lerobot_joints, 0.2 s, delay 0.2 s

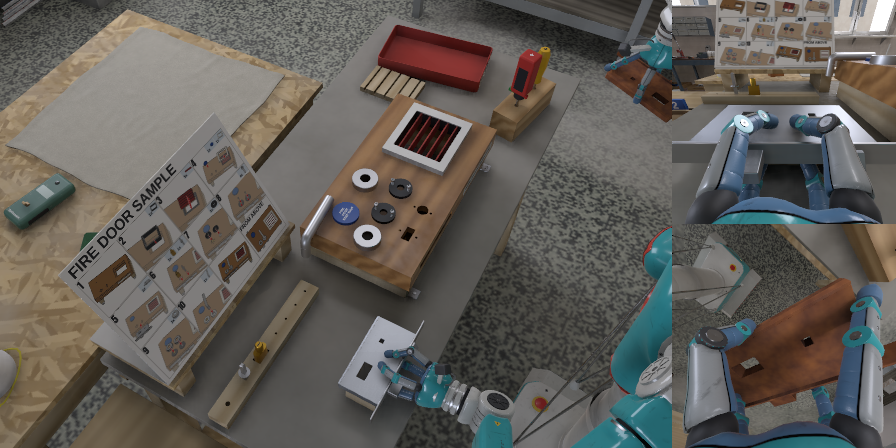R joints 76 105 -62 123 -69 90 -51, 332 -416 266, -1 1 -100, -1 -100 -1, 84, tips 0 -47 123, 90 0 114, 0 50 123, -88 0 115. L joints 22 64 -73 115 -57 -76 -106, 453 364 57, 99 15 -1, 11 -70 70, 20, tips 0 18 123, 17 0 123, 0 -16 123, -16 0 122. Torso joints 442. Base. Camera 195 841 1229, 37 -47 -80, -79 -61 -1
{"right_j1.pos": 76.3, "right_j2.pos": 104.7, "right_j3.pos": -62.2, "right_j4.pos": 123.4, "right_j5.pos": -69.2, "right_j6.pos": 90.4, "right_j7.pos": -51.3, "right_grip.pos": 66, "right_thumb_x.pos": 0.0, "right_thumb_y.pos": -47.4, "right_thumb_z.pos": 122.8, "right_index_x.pos": 89.8, "right_index_y.pos": 0.0, "right_index_z.pos": 114.1, "right_middle_x.pos": 0.0, "right_middle_y.pos": 49.8, "right_middle_z.pos": 123.4, "right_ring_x.pos": -88.1, "right_ring_y.pos": 0.0, "right_ring_z.pos": 115.3, "left_j1.pos": 21.8, "left_j2.pos": 63.9, "left_j3.pos": -72.7, "left_j4.pos": 115.4, "left_j5.pos": -56.7, "left_j6.pos": -76.4, "left_j7.pos": -105.8, "left_grip.pos": 16, "left_thumb_x.pos": 0.0, "left_thumb_y.pos": 17.5, "left_thumb_z.pos": 122.6, "left_index_x.pos": 17.4, "left_index_y.pos": 0.0, "left_index_z.pos": 122.6, "left_middle_x.pos": 0.0, "left_middle_y.pos": -15.5, "left_middle_z.pos": 122.7, "left_ring_x.pos": -15.5, "left_ring_y.pos": 0.0, "left_ring_z.pos": 122.4, "t1.pos": 442.0, "forward.pos": 0.0, "left.pos": 0.0, "turn_left.pos": 0.0}

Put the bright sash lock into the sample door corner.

{"right_j1.pos": 76.4, "right_j2.pos": 104.8, "right_j3.pos": -62.1, "right_j4.pos": 123.4, "right_j5.pos": -69.0, "right_j6.pos": 90.6, "right_j7.pos": -51.3, "right_grip.pos": 55, "right_thumb_x.pos": 0.0, "right_thumb_y.pos": -8.6, "right_thumb_z.pos": 109.7, "right_index_x.pos": 84.3, "right_index_y.pos": 0.0, "right_index_z.pos": 118.3, "right_middle_x.pos": 0.0, "right_middle_y.pos": -3.3, "right_middle_z.pos": 100.9, "right_ring_x.pos": -85.5, "right_ring_y.pos": 0.0, "right_ring_z.pos": 116.9, "left_j1.pos": 21.9, "left_j2.pos": 64.7, "left_j3.pos": -72.4, "left_j4.pos": 116.9, "left_j5.pos": -56.2, "left_j6.pos": -76.7, "left_j7.pos": -106.6, "left_grip.pos": 2, "left_thumb_x.pos": 0.0, "left_thumb_y.pos": -14.0, "left_thumb_z.pos": 98.9, "left_index_x.pos": -24.4, "left_index_y.pos": 0.0, "left_index_z.pos": 84.5, "left_middle_x.pos": 0.0, "left_middle_y.pos": 25.5, "left_middle_z.pos": 83.7, "left_ring_x.pos": 23.7, "left_ring_y.pos": 0.0, "left_ring_z.pos": 85.2, "t1.pos": 442.1, "forward.pos": 0.0, "left.pos": 0.0, "turn_left.pos": 0.0}
